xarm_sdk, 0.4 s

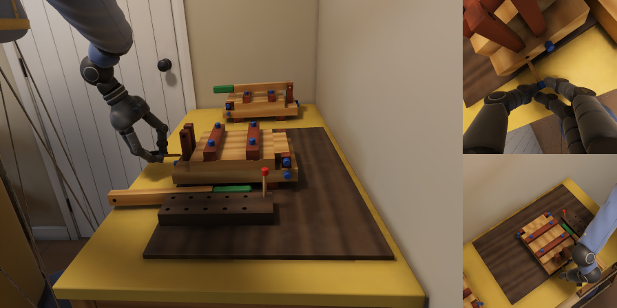R 513 -154 64, 41 2 -91, -70 -64 -33, 0, tips 0 -13 176, 15 16 178, -15 -1 173. Base. Camera 605 -980 394, 12 91 -40, 98 -17 -8
arm.set_servo_cartesian([513.1, -153.5, 63.5, -160.1, -14.7, -52.9])
arm.set_gripper_position(0)
arm.move_thumb(0.0, -12.5, 175.7)
arm.move_index(15.2, 15.5, 178.3)
arm.move_middle(-15.2, -1.0, 173.1)
base.move(0.0, 0.0, 0.0)

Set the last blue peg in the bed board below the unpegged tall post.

arm.set_servo_cartesian([519.8, -156.8, 64.6, -160.1, -14.6, -53.5])
arm.move_thumb(0.0, 4.6, 168.1)
arm.move_index(15.2, -8.4, 167.3)
arm.move_middle(-15.2, -5.9, 170.6)
